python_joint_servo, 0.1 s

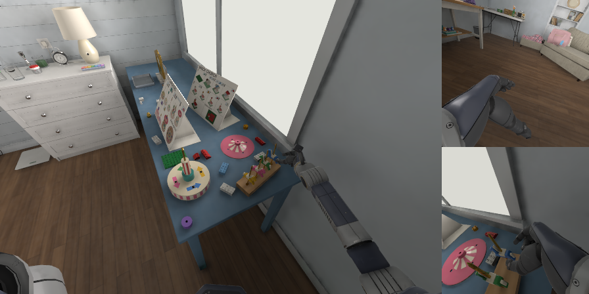R joints 54 37 -72 76 14 -33 88, 657 -249 872, 55 54 -64, 70 -72 -1, 23, tips 15 20 124, 15 73 126, 6 44 74, -10 40 66, -21 39 59. L joints -42 -37 2 67 -28 -84 -134, 45 438 629, 37 67 -64, 87 -49 0, 96, tips 15 12 123, 21 -106 124, 4 -106 125, -13 -107 122, -28 -104 102. Torso joints 607. Base. Head 3 45. Camera 113 4 1471, 71 4 -71, 5 -100 0
right.servo_j([0.947, 0.643, -1.256, 1.324, 0.238, -0.571, 1.543])
right.gripper.move(0.023)
right.move_thumb(0.015, 0.020, 0.124)
right.move_index(0.015, 0.073, 0.126)
right.move_middle(0.006, 0.044, 0.074)
right.move_ring(-0.010, 0.040, 0.066)
right.move_little(-0.021, 0.039, 0.059)
left.servo_j([-0.736, -0.653, 0.028, 1.174, -0.490, -1.471, -2.335])
left.gripper.move(0.096)
left.move_thumb(0.015, 0.012, 0.123)
left.move_index(0.021, -0.106, 0.124)
left.move_middle(0.004, -0.106, 0.125)
left.move_ring(-0.013, -0.107, 0.122)
left.move_little(-0.028, -0.104, 0.102)
torso.move(0.607)
base.move(0.000, 0.000, 0.000)
head.move(0.054, 0.785)

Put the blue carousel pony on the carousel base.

right.servo_j([0.875, 0.644, -1.238, 1.236, 0.188, -0.506, 1.598])
right.gripper.move(0.017)
right.move_thumb(0.015, 0.024, 0.124)
right.move_index(0.015, 0.067, 0.126)
right.move_middle(0.006, 0.043, 0.074)
left.servo_j([-0.735, -0.651, 0.027, 1.170, -0.491, -1.469, -2.333])
torso.move(0.608)
